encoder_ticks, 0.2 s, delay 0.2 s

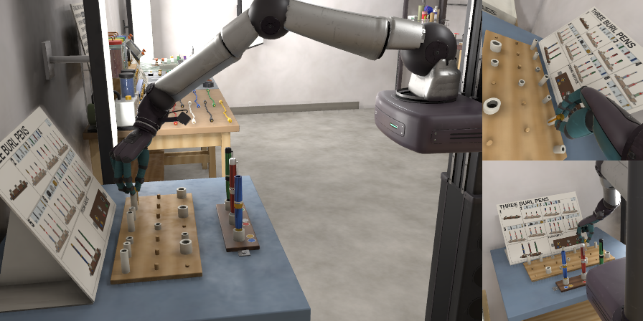R joints 5 77 -24 51 77 58 -107, 732 -51 67, 5 5 -100, 61 79 7, 9, tips 15 35 124, 24 58 125, 6 59 125, -10 41 60, -21 40 54. Torso joints 819. Base. Camera 542 1093 514, -6 -95 -32, -100 7 -1
2102,2928,1778,2626,2928,2705,830,9,15,35,124,24,58,125,6,59,125,-10,41,60,-21,40,54,819,0,0,2048

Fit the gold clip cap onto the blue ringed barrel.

2086,2866,1754,2660,2918,2734,855,0,15,41,122,23,55,124,6,57,124,-10,41,60,-21,40,54,819,0,0,2048
